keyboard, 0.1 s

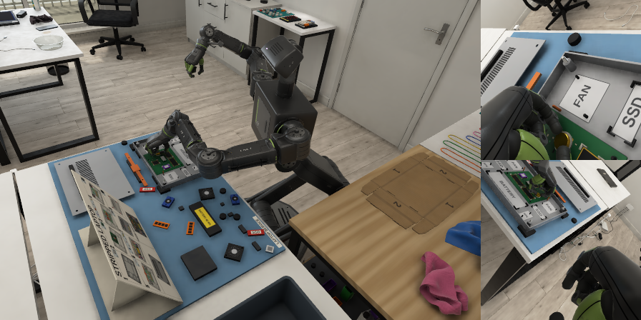R -173 749 1556, 0 100 0, -58 0 -81, 17, tips 17 24 107, 17 70 108, 7 43 74, -10 40 66, -21 39 59. L -302 936 1137, 0 100 0, 100 0 6, 7, tips 18 -31 106, 18 -61 108, 6 -45 66, -10 -41 59, -22 -41 54. Base. Camera 954, 5 64 77, 100 -7 0

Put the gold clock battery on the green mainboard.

L> x4
